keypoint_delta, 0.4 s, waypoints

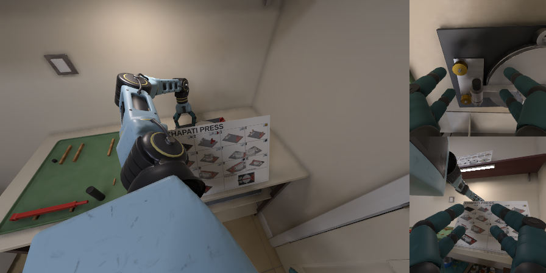R 190 442 -32, -45 -51 73, 87 -6 50, 36, tips 19 -26 131, 19 26 131, -19 26 131, -19 -27 131. L -110 523 607, 6 97 -21, 96 0 26, 80, tips 19 44 132, 19 -52 130, -19 -43 132, -19 42 131. Base. Head 63 46. Camera 1412, 0 72 70, 100 0 0

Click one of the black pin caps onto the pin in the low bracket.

R500499499495502500503502504t500500500i500500500m500500500r500500500 L511483486481501450469501546t500505500i500502501m500494500r500506500 B500500500
